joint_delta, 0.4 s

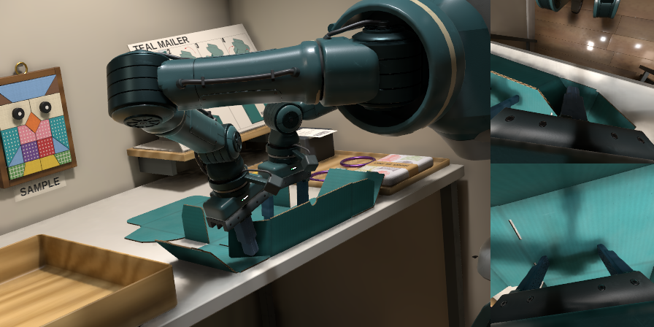R joints 75 21 -94 85 71 -77 68, 494 -61 796, 10 0 -99, 3 100 0, 92. L joints 95 46 -121 113 86 -48 64, 407 143 814, 5 -27 -96, 3 96 -26, 0. Torso joints 365. Base. Camera -504 1079 1273, 67 -70 -23, -74 -67 -12

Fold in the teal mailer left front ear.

R484499492488493520491501 L501387522445524494556500
